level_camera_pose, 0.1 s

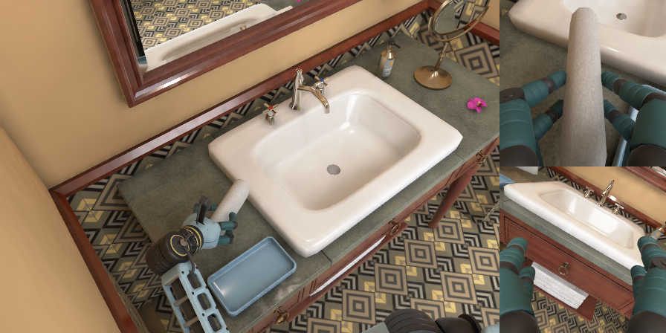R 581 769 462, -77 21 60, 49 -40 78, 112, tips 19 -66 131, 19 66 131, -19 66 131, -19 -66 131. L -91 823 503, 37 59 71, 89 0 -46, 32, tips 18 25 129, 19 -23 129, -19 -24 129, -19 25 130. Camera 919, -2 78 63, 100 3 0
R645692365423521560549460578112t500500500i500500500m500500500r500500500 L477706376537559571589500454032t500500500i500500500m500500500r500500500

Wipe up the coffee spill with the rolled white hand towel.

R645692365423521560549460577112 L481702366549557566580500441017t500479493i499533483m499533484r500464483
